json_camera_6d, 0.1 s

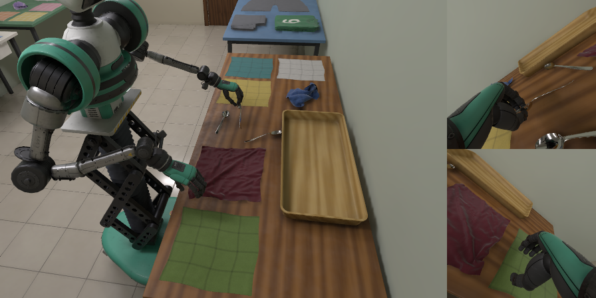R -111 134 1031, 12 75 65, 98 1 -19, 50, tips 15 14 124, 21 79 125, 4 79 125, -13 80 122, -28 81 110. L 63 -228 1518, 34 77 55, -93 18 32, 0, tips 16 -42 122, 21 -57 125, 4 -56 124, -13 -61 122, -27 -55 109. Base. Camera 1680, -3 -75 -66
{"right": {"position": [-0.111, 0.134, 1.031], "rotation": [0.150, -0.663, 0.734, 0.981, 0.008, -0.193], "gripper": 0.050, "thumb": [0.015, 0.014, 0.124], "index": [0.021, 0.079, 0.125], "middle": [0.004, 0.079, 0.125], "ring": [-0.013, 0.080, 0.122], "little": [-0.028, 0.081, 0.110]}, "left": {"position": [0.063, -0.228, 1.518], "rotation": [-0.141, 0.616, -0.775, -0.931, 0.184, 0.316], "gripper": 0.000, "thumb": [0.016, -0.042, 0.122], "index": [0.021, -0.057, 0.125], "middle": [0.004, -0.056, 0.124], "ring": [-0.013, -0.061, 0.122], "little": [-0.027, -0.055, 0.109]}, "base": [0.000, 0.000, 0.000]}

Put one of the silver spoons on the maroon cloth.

{"right": {"position": [-0.111, 0.134, 1.031], "rotation": [0.150, -0.662, 0.734, 0.981, 0.008, -0.193], "gripper": 0.050, "thumb": [0.015, 0.014, 0.124], "index": [0.021, 0.078, 0.125], "middle": [0.004, 0.078, 0.125], "ring": [-0.013, 0.080, 0.122], "little": [-0.028, 0.081, 0.110]}, "left": {"position": [0.062, -0.233, 1.514], "rotation": [-0.176, 0.576, -0.798, -0.918, 0.196, 0.344], "gripper": 0.000, "thumb": [0.017, -0.052, 0.119], "index": [0.020, -0.050, 0.123], "middle": [0.004, -0.054, 0.123], "ring": [-0.013, -0.060, 0.121], "little": [-0.027, -0.055, 0.109]}, "base": [0.000, 0.000, 0.000]}
